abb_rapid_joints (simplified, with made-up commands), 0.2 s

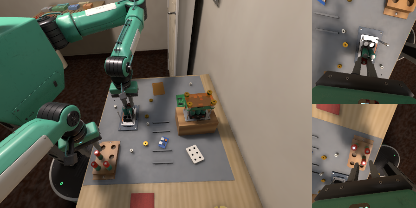R joints 99 41 -105 133 -92 78 140, 401 -132 97, 2 1 -100, -75 -66 -2, 31. L joints 96 38 -105 125 88 -78 12, 440 117 77, -1 0 -100, -97 -26 1, 17. Torso joints 575. Base. Camera 707 -286 592, -21 63 -75, 97 24 -7
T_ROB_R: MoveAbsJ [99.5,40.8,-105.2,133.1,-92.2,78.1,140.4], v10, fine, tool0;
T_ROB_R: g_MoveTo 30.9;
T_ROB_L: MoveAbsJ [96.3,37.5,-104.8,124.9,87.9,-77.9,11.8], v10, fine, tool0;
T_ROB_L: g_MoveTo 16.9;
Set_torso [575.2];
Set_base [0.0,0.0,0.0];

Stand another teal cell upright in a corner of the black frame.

T_ROB_L: MoveAbsJ [95.8,37.5,-105.1,124.7,87.3,-77.7,11.8], v20, fine, tool0;
T_ROB_L: g_MoveTo 0.0;
